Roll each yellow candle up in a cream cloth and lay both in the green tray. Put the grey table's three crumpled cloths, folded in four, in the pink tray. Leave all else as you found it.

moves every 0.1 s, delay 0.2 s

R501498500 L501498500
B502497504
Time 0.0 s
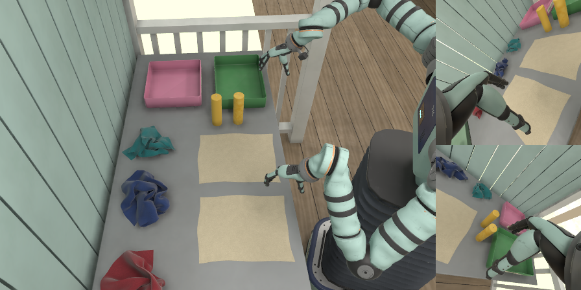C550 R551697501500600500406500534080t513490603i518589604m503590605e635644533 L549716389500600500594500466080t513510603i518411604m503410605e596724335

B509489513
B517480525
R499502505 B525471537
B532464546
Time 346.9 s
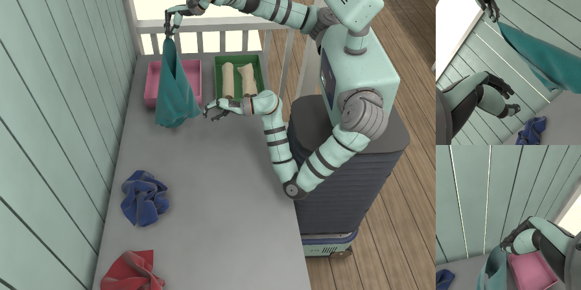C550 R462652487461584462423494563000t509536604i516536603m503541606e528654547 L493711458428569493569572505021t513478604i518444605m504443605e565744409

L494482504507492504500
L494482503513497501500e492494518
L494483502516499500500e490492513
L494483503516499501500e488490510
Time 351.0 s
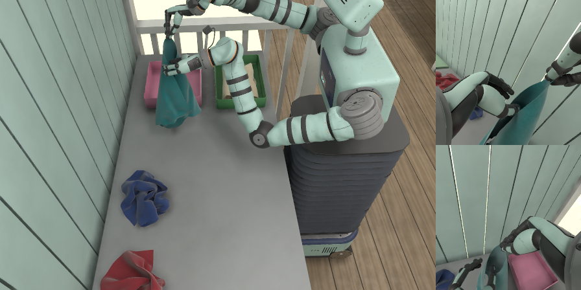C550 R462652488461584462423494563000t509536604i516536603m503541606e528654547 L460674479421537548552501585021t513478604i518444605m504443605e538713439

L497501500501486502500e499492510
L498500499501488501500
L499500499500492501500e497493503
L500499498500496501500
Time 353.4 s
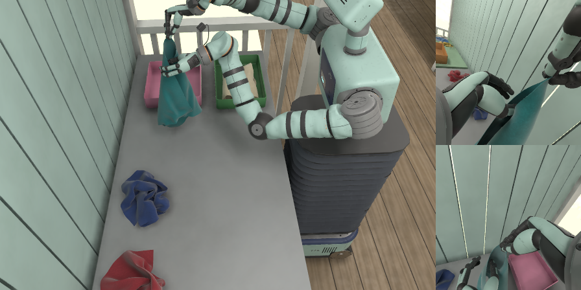C550 R462652488461584462423494563000t509536604i516536603m503541606e528654547 L458675479411534530532500595021t513478604i518444605m504443605e537709443

hold
hold
hold
hold
hold
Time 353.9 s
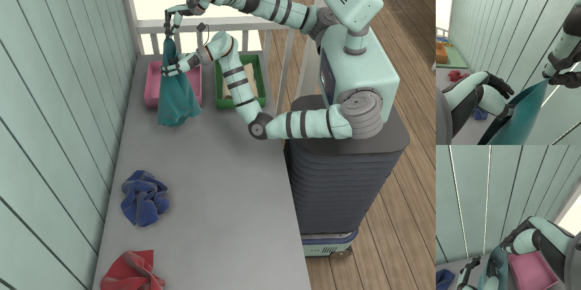C550 R462652488461584462423494563000t509536604i516536603m503541606e528654547 L458675479411534530532500595021t513478604i518444605m504443605e537709443

hold
hold
hold
hold
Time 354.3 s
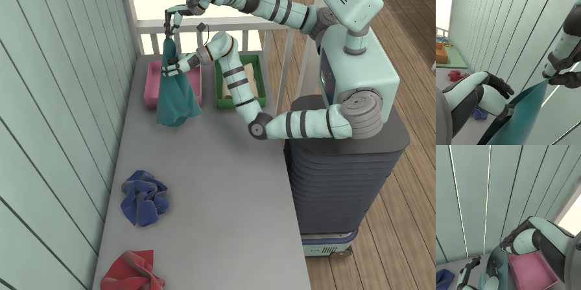C550 R462652488461584462423494563000t509536604i516536603m503541606e528654547 L458675479411534530532500595021t513478604i518444605m504443605e537709443

hold
hold
hold
hold
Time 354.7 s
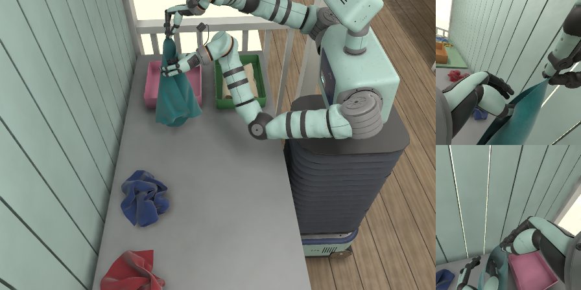C550 R462652488461584462423494563000t509536604i516536603m503541606e528654547 L458675479411534530532500595021t513478604i518444605m504443605e537709443

hold
hold
L501501500t500497500i500503500m500502500
L501504500t500498500i500502500m500501500e498499495
L502506499t500494499i500504499m500502500e499501493
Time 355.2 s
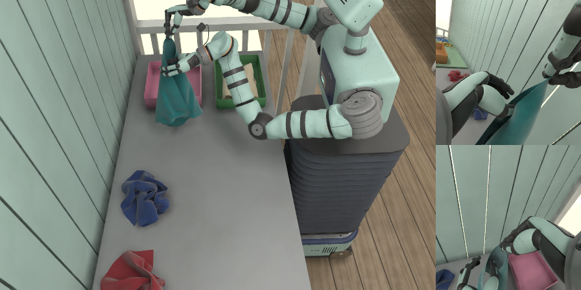C550 R462652488461584462423494563000t509536604i516536603m503541606e528654547 L458675479411534530532500595021t513478604i518444605m504443605e537709443

L502509499t500497500i500502500m500504500e501505496
L503511500t500497499i500503499m500501499e502507497
L503511499t500500501i500501500m500502500e502507497
L502511499t500499500i500501500e502506496
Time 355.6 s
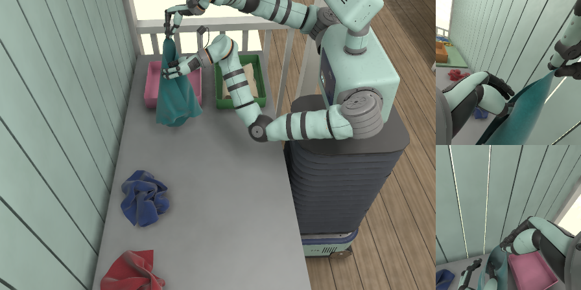C550 R462652488461584462423494563000t509536604i516536603m503541606e528654547 L458679479411534530532500595013t513473604i518447605m504446605e538711441

L503512499t500495499i500503500m500502500
L504512499t500501500i500499500m500501500
L503513499500499499500i500499500
L504514499
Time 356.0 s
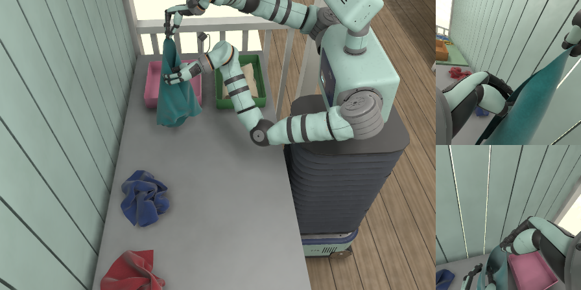C550 R462652488461584462423494563000t509536604i516536603m503541606e528654547 L459685479411534530532500595009t513471604i518450605m504448605e539715439

L505514499500500499500
L506514499
L506515498499500499500e503508493
L506515498
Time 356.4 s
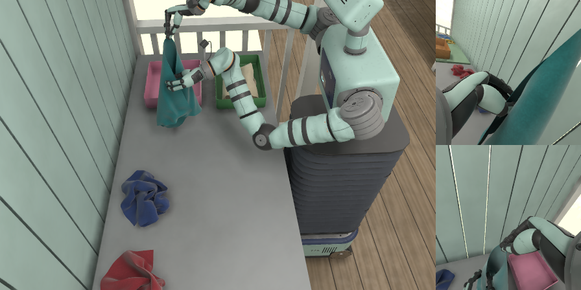C550 R462652488461584462423494563000t509536604i516536603m503541606e528654547 L460692479411535530532500595012t513474604i518448605m504448605e542720438

L505515498500500499500
L505514499
L506514499500500499500
L506513499
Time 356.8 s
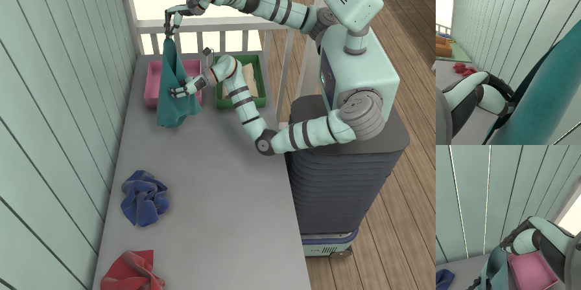C550 R462652488461584462423494563000t509536604i516536603m503541606e528654547 L462699478412536529532500595013t513474604i518448605m504448605e544724436

L505513499
L505513499
L505513499e503505494
L505512499
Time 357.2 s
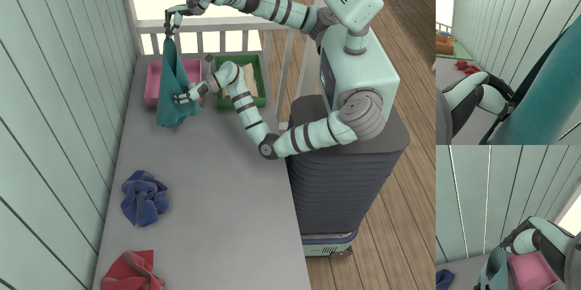C550 R462652488461584462423494563000t509536604i516536603m503541606e528654547 L464705478412537529532500595013t513474604i518448605m504448605e546727435

L505512499
L505512500
L505512500
L506512500
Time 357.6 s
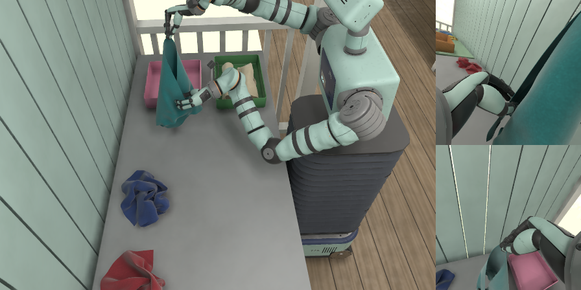C550 R462652488461584462423494563000t509536604i516536603m503541606e528654547 L466711478412537529532500595013t513474604i518448605m504448605e548730433

L506511499
L504509499
L503505500
L502502500
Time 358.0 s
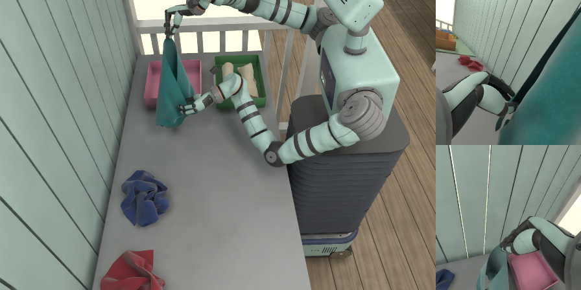C550 R462652488461584462423494563000t509536604i516536603m503541606e528654547 L468718478412537529532500595013t513474604i518448605m504448605e552734432

hold
hold
hold
hold
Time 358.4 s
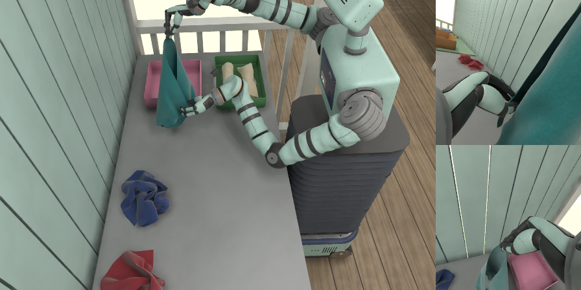C550 R462652488461584462423494563000t509536604i516536603m503541606e528654547 L468719478412537529532500595013t513474604i518448605m504448605e552734432

hold
L502500500500501500500
L503502500499502499500
L504504500499502498500
L505505500499503498500
L505506501499504498500
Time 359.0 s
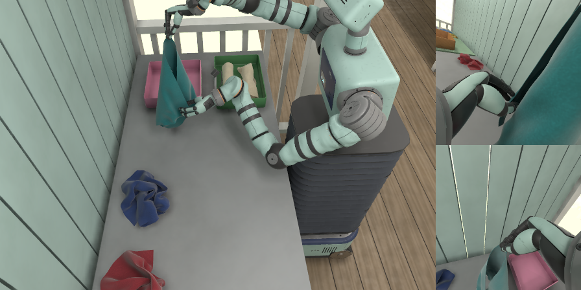C550 R462652488461584462423494563000t509536604i516536603m503541606e528654547 L468720478413538530533501594013t513474604i518448605m504448605e552735431

L505507501500503498500
L504507500500503498500
L504506500499504498500
L504504500
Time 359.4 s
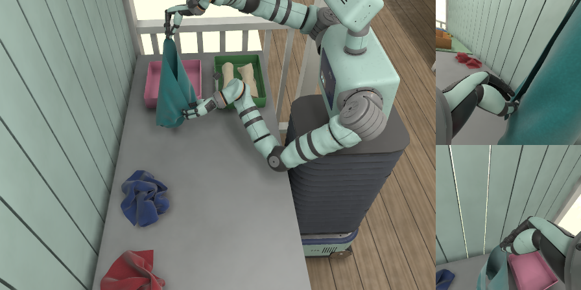C550 R462652488461584462423494563000t509536604i516536603m503541606e528654547 L470724478416542535538500593013t513474604i518448605m504448605e554737429

L503503500499502499500
hold
hold
hold
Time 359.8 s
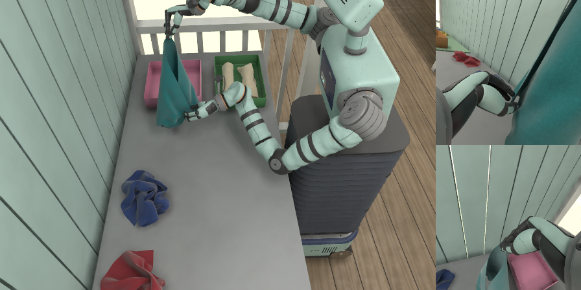C550 R462652488461584462423494563000t509536604i516536603m503541606e528654547 L471727479418544537542501591013t513474604i518448605m504448605e555737427

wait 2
Lt500495500i500504500m500505500
hold
Lt500495500i500504500m500505500
Lt500496500i500504500m500505500
Lt500496500i500504500m500505500
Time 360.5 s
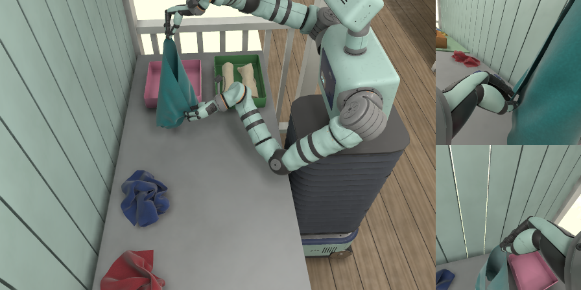C550 R462652488461584462423494563000t509536604i516536603m503541606e528654547 L471727479418544537542501591004t513469604i518452605m504453605e555737427

Lt500496500i500505500m500505500
Lt500495500i500505500m500505500
Lt500495500i500505499m500505500
Lt500493499i500507498
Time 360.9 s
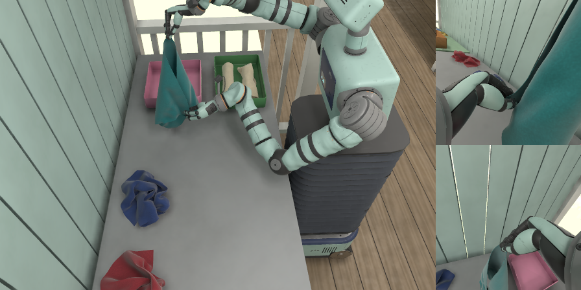C550 R462652488461584462423494563000t509536604i516536603m503541606e528654547 L471727479418544537542501591000t513467605i518455606m504457606e555737427

Li499505498m500503498
Lt500488496i498508497m500505497
Lt501483494i498510496m501506496
Lm501506497
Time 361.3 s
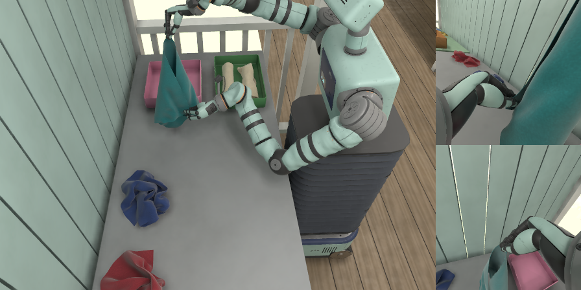C550 R462652488461584462423494563000t509536604i516536603m503541606e528654547 L471727479418544537542501591000t513467606i519457606m503459606e555737427

hold
hold
hold
hold
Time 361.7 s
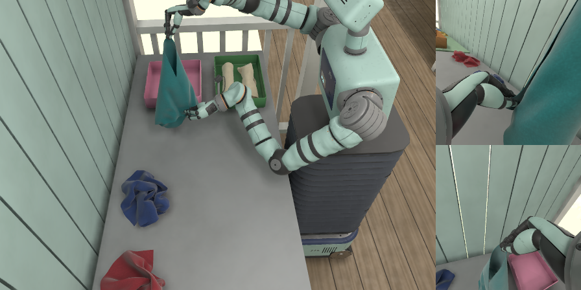C550 R462652488461584462423494563000t509536604i516536603m503541606e528654547 L471727479418544537542501591000t513467606i518458605m503460606e555737427

hold
hold
hold
hold
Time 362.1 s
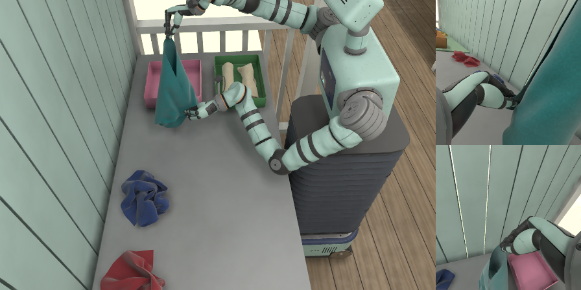C550 R462652488461584462423494563000t509536604i516536603m503541606e528654547 L471727479418544537542501591000t513467606i518458605m503460606e555737427

hold
hold
hold
hold
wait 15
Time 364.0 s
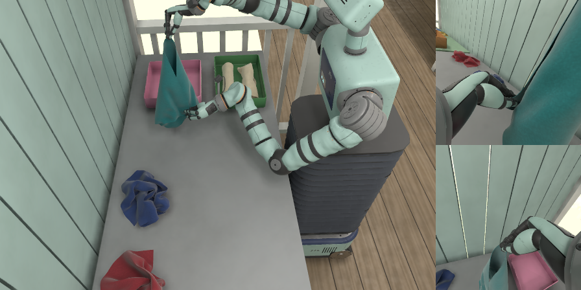C550 R462652488461584462423494563000t509536604i516536603m503541606e528654547 L471727479418544537542501591000t513467606i518458605m503460606e555737427

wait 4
R503500501500499500500 L502498495498502499500
R504501503501497501500 L503497489495504498500e496498485
R506502504501495501500 L504494484492505498500e495497478
R507503505501494502500 L504492480490507497500e497497476
R507504506502493502500 L504491478489508496500e501499478
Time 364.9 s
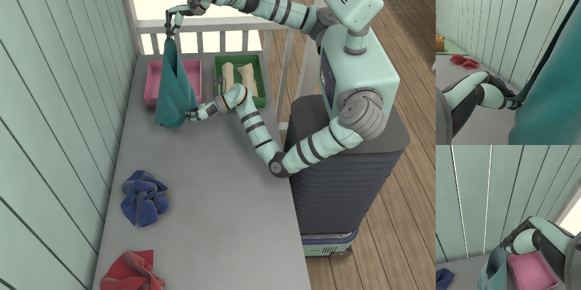C550 R463653489462584461421492561000t509536604i516536603m503541606e528655548 L472726476421547538545505589000t513467606i518458605m503460606e554737424

R508504507502493502500 L505489478489508496500e502500481
R509504508501493502500 L505487478489508496500e500498480
R509505508501493502500 L504486478488508496500
R509505509502493502500 L504482479488509496500
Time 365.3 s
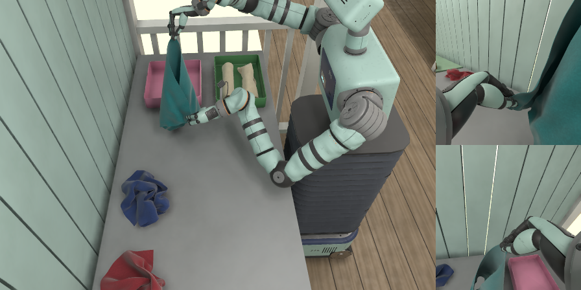C550 R466656492463583459415488551000t509536604i516536603m503541606e528660557 L474722465430560538558517580000t513467606i518458605m503460606e555737412

R510506510502493502500 L504479479488509496500
R510506510502492502500 L505476478488509496500e492485479
R510505509502492502500 L505474479488508496500e491483480
R511505510502493502500 L505473481488508496500e490483484
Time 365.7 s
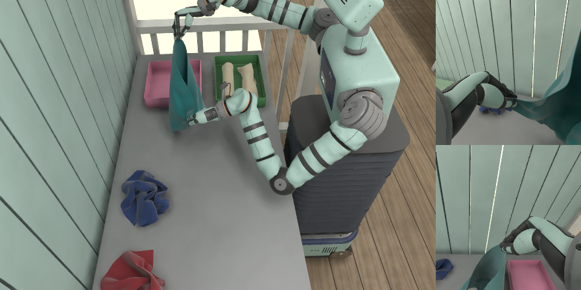C550 R469659496465583457411484542000t509536604i516536603m503541606e530663563 L476715456438570536568526568000t512468606i518458605m503460606e553734405

R511507510502493502500 L505473482488509496500
R510507509501493501500 L506473484488509496500
R510507509501493501500 L507474486488509496500
R511508508502492502500 L508475487488509496500e489480491
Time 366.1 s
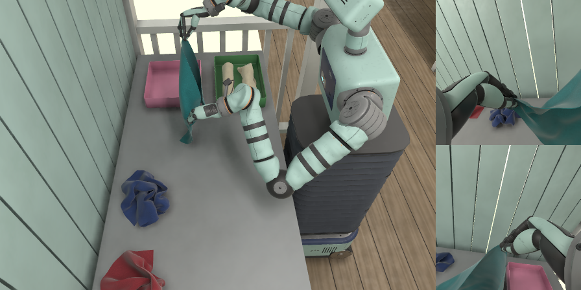C550 R474663500467583456407479530000t508536604i516536603m503541606e533669573 L479703447448581529580533551000t513468606i518458605m503460606e548724397

R511508507502492502500 L509475489488508496500e489475487
R511508507502492502500 L508474489487508496500e489473488
R512509506502492503500 L508473489487509496500
R512510506502492503500 L509474490488509495500
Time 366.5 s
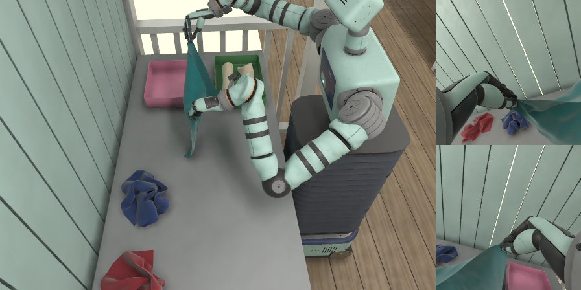C550 R478666503469584454405476519000t508536604i516536603m503541606e535673578 L482694442455587520586536535000t512468606i518458605m503460606e545717393

R512510506502492502500 L509474491488509495500
R512511505502492502500 L510474493488509496500
R512510505502492502500 L510474494488508496500e494467489
R511508504501494501500 L508478495490507496500e497467487
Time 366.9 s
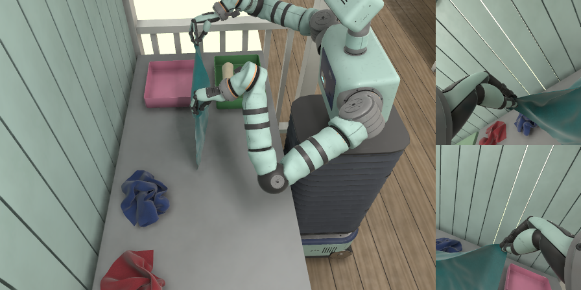C550 R483672506472584453405471505000t508536604i516536603m503541606e541680586 L486682437465593507593534513000t512468606i518458605m503460606e540703389

R508506502501496501500 L507484496494505497500e499476490
R504503501501497501500 L505491498497502499500e499489497
R502500500500499500500 Le500498500
R501498500
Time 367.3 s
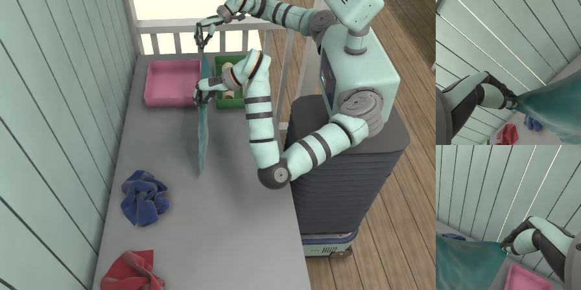C550 R487676508473584453405469498000t508536604i516536603m503541606e543684590 L489675435469595499595531503000t512468606i518458605m503460606e539692384

hold
hold
hold
hold
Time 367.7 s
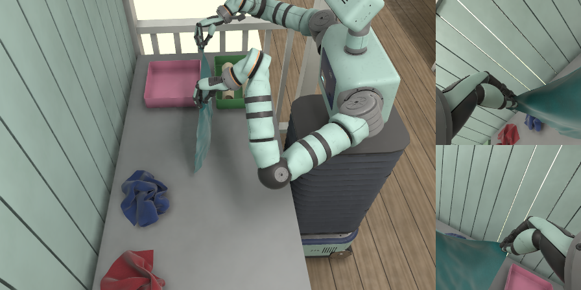C550 R486676508474584452405469498000t508536604i516536603m503541606e544684590 L488675435469595499595531503000t512468606i518458605m503460606e539691384

hold
R501499498
hold
hold
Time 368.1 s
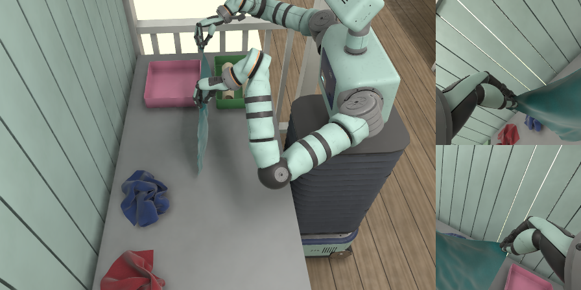C550 R486676508474584452405469498000t508536604i516536603m503541606e544684590 L488675435469595499595531503000t512468606i518458605m503460606e539691384

hold
hold
hold
hold
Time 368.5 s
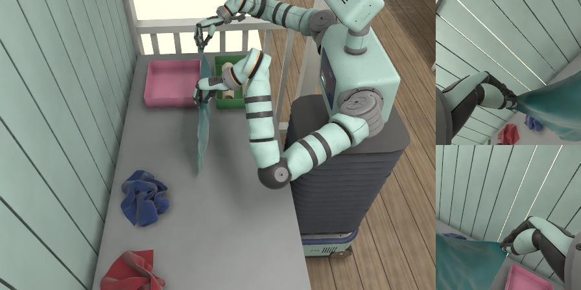C550 R486676507474584452405469498000t508536604i516536603m503541606e543684589 L488675435469595499595531503000t512468606i518458605m503460606e539691384

hold
hold
hold
hold
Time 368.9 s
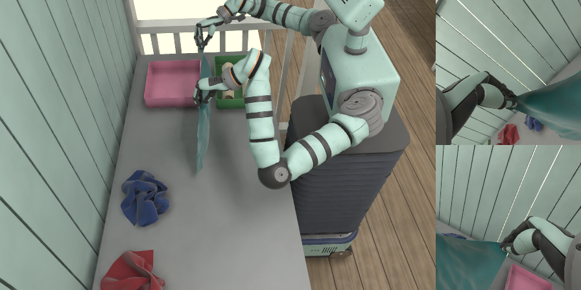C550 R486676507474584452405469498000t508536604i516536603m503541606e543684589 L488675435469595499595531503000t512468606i518458605m503460606e539692384

hold
hold
hold
hold
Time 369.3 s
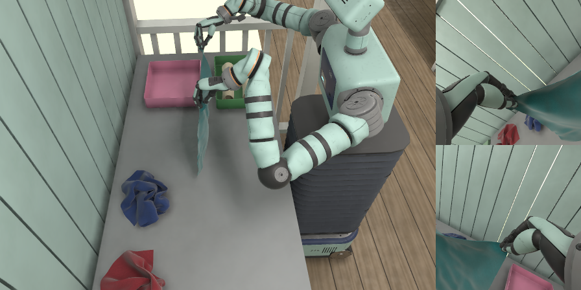C550 R486676507474584452405469498000t508536604i516536603m503541606e543684589 L488675435469595499595531503000t512468606i518458605m503460606e539692384

R507499500500499501500 L507499500499502500500
R514500500501497502500 L514500500499504501500e506497489
R521501500501496503500 L520501500498506501500e509495483
R524502500501496504500 L524503500497508501500
R523504500502495504500 L524504500497508501500
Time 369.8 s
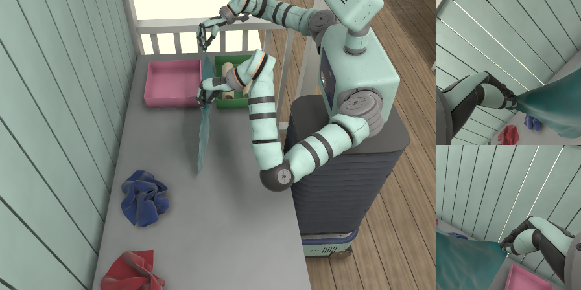C550 R491676508473584452406466494000t508536604i516536603m503541606e546684592 L493676435467595499595532497000t512468606i518458605m503460606e542690379

R521505500502495503500 L522504500498508501500
R518506500502496503500 L518505500498507500500
R516505500501496502500 L515506500498506499500
R514506500501497501500 L514507500498505499500
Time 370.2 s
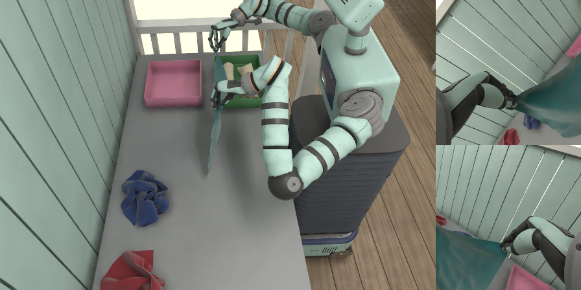C550 R500679508471583453409461487000t508536604i516536603m503541606e550686596 L503679435466594499593534484000t512468606i518458605m503460606e546692374

R513508500501498499500 L513507500499504499500
R511509500 L511508500499503498500e503509499
R508509500500498499500 L508509500499503498500
R504508500 L504509500
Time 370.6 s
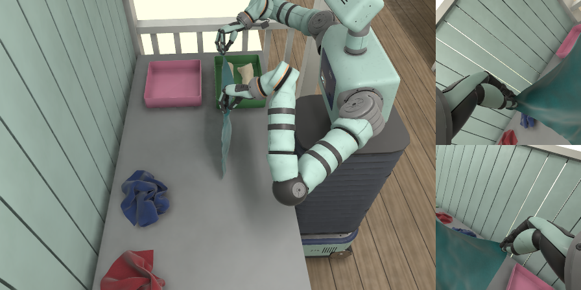C550 R506683508472584453409461484000t508536604i516536603m503541606e553688599 L508683435467594499592532477000t512468606i518459605m503460606e548695372

R499509500 L499508500
R493509500500500501500 L493509500500499500500
R489509500 L489509500500498501500
R486509499500501501500 L486509500500498502500e499524514
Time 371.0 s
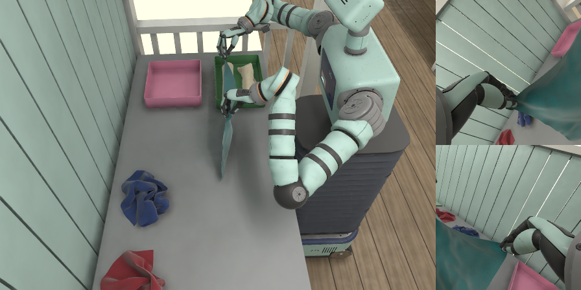C550 R506687508473584452409461483000t508536604i516536603m503541606e554690599 L508687435468595499592531476000t512468606i518459605m503460606e549698373

R483510500 L484509500501498502500
R483511500500501501500 L483511499501497501500
R485511499 L484512499501497501500
R485512499500502500500 L484512500501497501500
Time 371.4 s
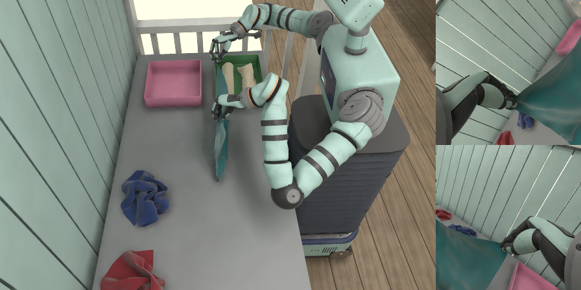C550 R497693508472583452410460484000t508536604i516536603m503541606e553697596 L499692435467594499592533480000t512468606i518459605m503460606e549710379

R483513500 L484513500501497501500
R482514500499501500500 L483514500501497501500e503518512
R482515499499501500500 L482515499501497501500
R482516500499502500500 L482515499
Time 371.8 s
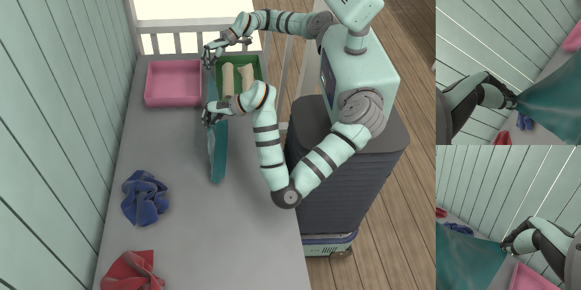C550 R489699507471583452409460485000t508536604i516536603m503541606e552703594 L491699435466594499593533485000t512468606i518459605m503460606e550717384

R483515500 L483515499501498501500
R483515499500502501500 L483515500501497502500e504514510
R482516499 L483516500e504514511
R482517500499502500500 L482517500501498502500e504509506
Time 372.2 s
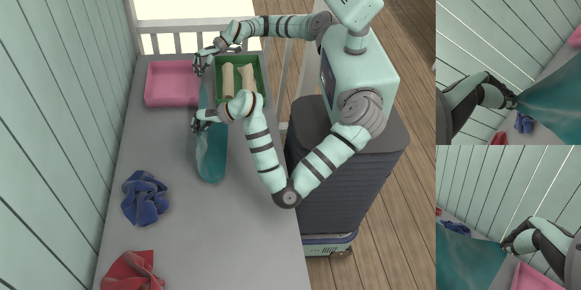C550 R481707507470583452409460488000t508536604i516536603m503541606e551708590 L482707435465594499593535489000t512468606i518459605m503460606e552723387

R482517500 L482517500501497502500
R482516499500502501500 L482516499501498502500
R482515499500502501500 L482516499501498502500
R482515500499502501500 L482515499501497502500
